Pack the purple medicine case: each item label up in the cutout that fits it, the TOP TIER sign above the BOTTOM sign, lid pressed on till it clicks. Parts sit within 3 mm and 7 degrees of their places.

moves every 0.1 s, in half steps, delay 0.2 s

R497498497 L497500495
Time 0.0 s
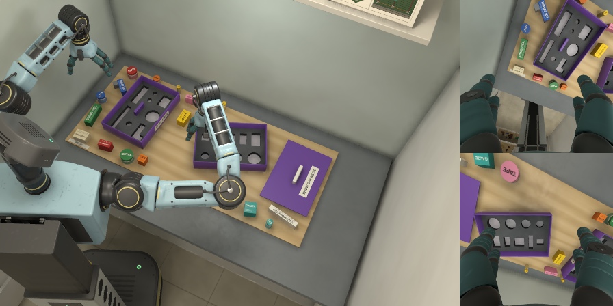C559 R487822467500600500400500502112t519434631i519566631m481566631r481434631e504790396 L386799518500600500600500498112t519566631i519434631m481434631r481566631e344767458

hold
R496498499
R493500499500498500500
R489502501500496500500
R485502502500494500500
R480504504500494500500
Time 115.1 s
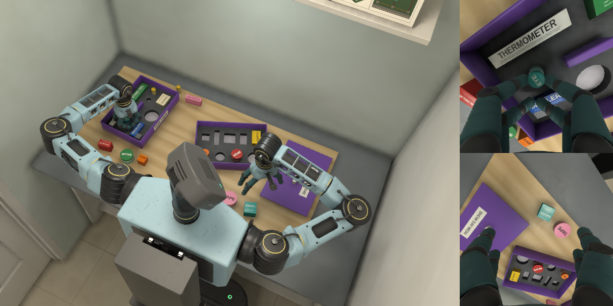C559 R533836429500600500405500468112t519434631i519566631m481566631r481434631e592797384 L409869510499600500585501552018t518517631i519483631m481491628r481506627e373796446

Lt500497499i500505498m500494502r500506502
Li500504499r500505502
Lt500498500m500496502r500504502
Lt500497499i500506498m500499500r500501500
Lt500495499i500508498m500502500r500498500
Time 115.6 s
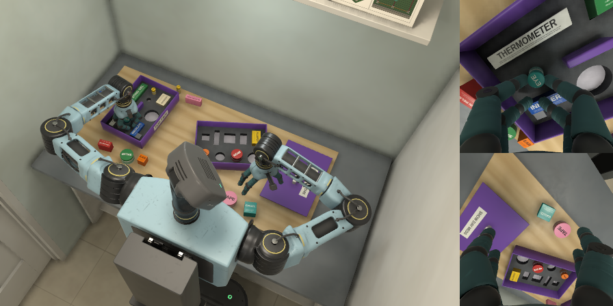C559 R533836429500600500405500468112t519434631i519566631m481566631r481434631e592797384 L409870510499600500585501552019t518517631i519482631m481487629r481511629e373796446

L503496497t500496499i500507498m500501500r500499500
Li500506498
Lt500497499i500505498m500498500r500502500
Lt500498499i500504499r500502501
Lm500497500
hold
Lt500496499i500507498m500502500r500498499
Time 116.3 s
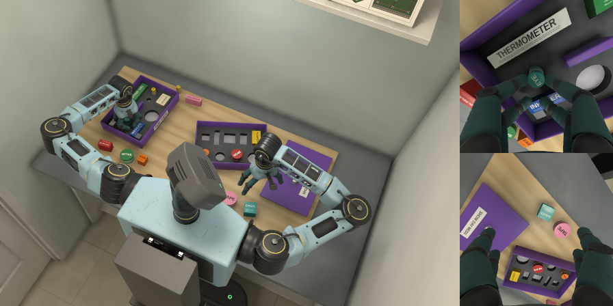C559 R533836429500600500405500468112t519434631i519566631m481566631r481434631e592797384 L409870510499600500585501552020t518518631i519482631m481485630r481513630e373796446

Lt500497499i500505498
Lt500499500i500501500m500501500r500499500
Lt500502500i500498500m500497500r500503501
Lt500504500i500496500m500495500r500505501
Lt500506500i500494500m500493501r500510501
Li500496500m500494501
Lm500495501r500507500
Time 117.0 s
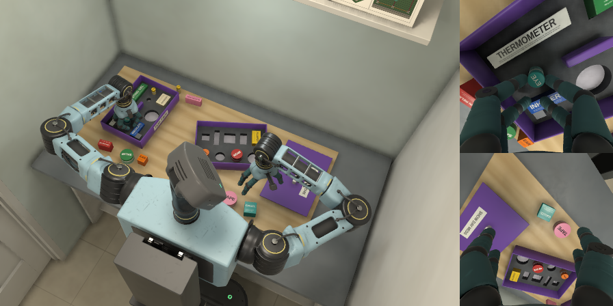C559 R533836429500600500405500468112t519434631i519566631m481566631r481434631e592797384 L409870510499600500585501552023t518519631i519480631m481484630r481514630e373796446

hold
L501494496
L501482496r500501500
L498466493500498500500t500499500m500499500
L488448484500488500500
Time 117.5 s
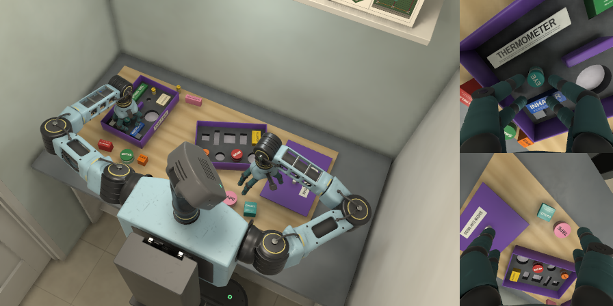C559 R533836429500600500405500468112t519434631i519566631m481566631r481434631e592797384 L409870510499600500585501552032t518524631i519476631m481477631r481523631e373796446

L473438470501474499500
L449442449501452499500
L428458428501432499500t500504500i500497500m500496500r500504500
L414482413499418499500
L412506409499414499500e454458408
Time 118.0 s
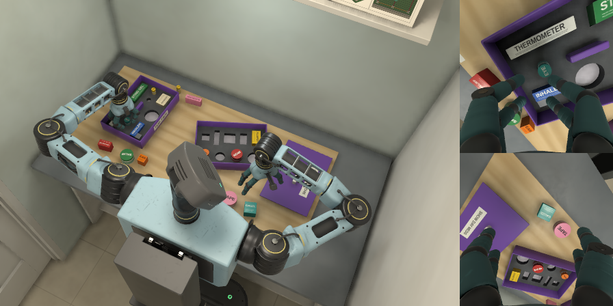C559 R533836429500600500405500468112t519434631i519566631m481566631r481434631e592797384 L406861507499600500579500561031t518523631i519476631m481477631r481523631e369792441

L420532415499422499500e465468418
L435550432499436499500
L458554454499458499500
L477546474
L492528488500490500500
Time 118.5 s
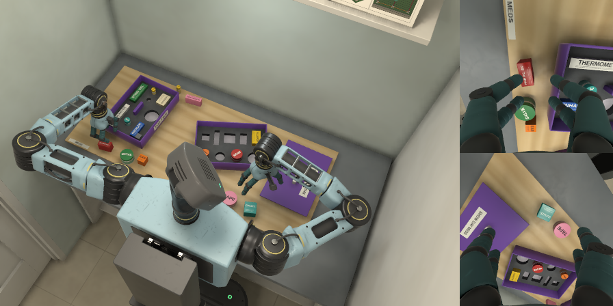C559 R533836429500600500405500468112t519434631i519566631m481566631r481434631e592797384 L391861493500600501542500591038t518527631i519473631m481473631r481527631e360784424

hold
hold
L500500497
hold
hold
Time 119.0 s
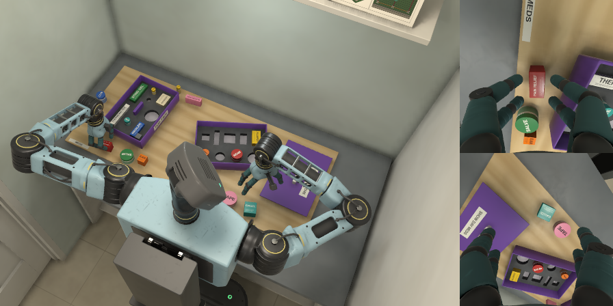C559 R533836429500600500405500468112t519434631i519566631m481566631r481434631e592797384 L387869488500600500528500596038t518527631i519473631m481473631r481527631e360784423

L500504497
L500512497
L500516497500502500500
L500520497
L501516499
L501512499
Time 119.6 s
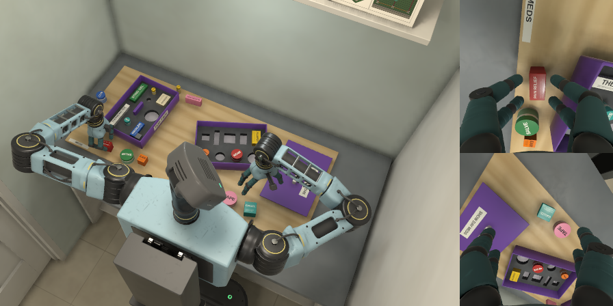C559 R533836429500600500405500468112t519434631i519566631m481566631r481434631e592797384 L387870488500600500528500596038t518527631i519473631m481473631r481527631e360784424

L501506499
hold
hold
Lt500494500i500506500m500505500r500495500
hold
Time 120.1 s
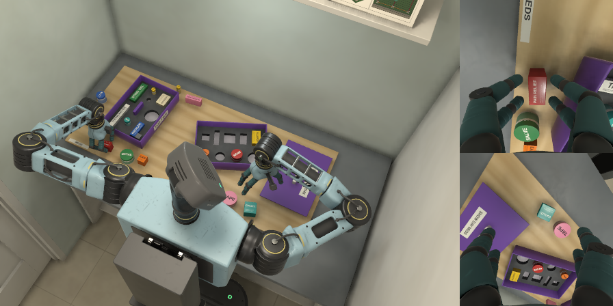C559 R533836429500600500405500468112t519434631i519566631m481566631r481434631e592797384 L387873488500600500529500596038t518527631i519473631m481473631r481527631e360784425

Lt500494500i500506500m500505500
Lt500494500i500506500m500505500r500495500
Lm500505500r500496500
Lt500499499i500502499m500502500r500498500
Lt500496499i500507498m500504499r500496499
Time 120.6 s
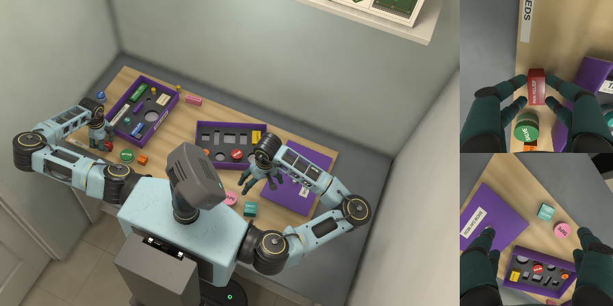C559 R533836429500600500405500468112t519434631i519566631m481566631r481434631e592797384 L387873488500600500529500596024t518520632i519480632m481479631r481521631e360784425

Lt500493497i500512496m500508497r500491497
L500496497t500491497i500515495m500512496r500488496
L500484497
L503466497
L514440499500504500500
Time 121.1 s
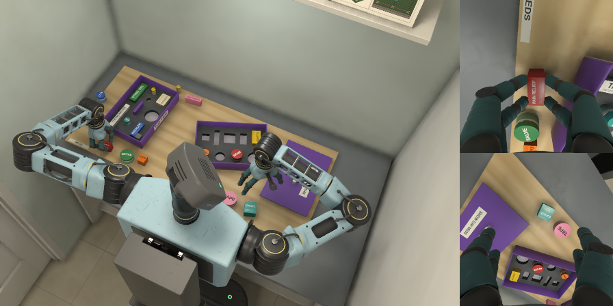C559 R533836429500600500405500468112t519434631i519566631m481566631r481434631e592797384 L387873488500600500529500596021t518518631i519481631m481481630r481519630e360784425

L531420501499508501500
L562414502500518500500
L592418505500526500500
L618430506500532500500
L632442508500536500500
